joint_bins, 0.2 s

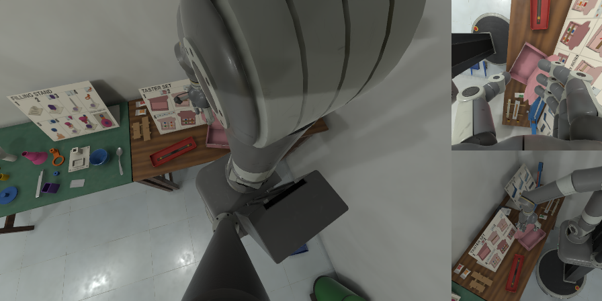R joints 50 -10 46 137 -6 58 -19, 378 1 342, 0 0 -100, 99 -12 0, 50, tips 0 -44 176, 30 29 178, 0 30 178, -30 29 178. Torso joints 890. Camera -12 128 913, 31 -19 -93, -51 -86 0

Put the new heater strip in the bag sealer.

136 131 108 129 123 126 107 62 128 134 128 128 126 128 128 128 128 128 127 128 128
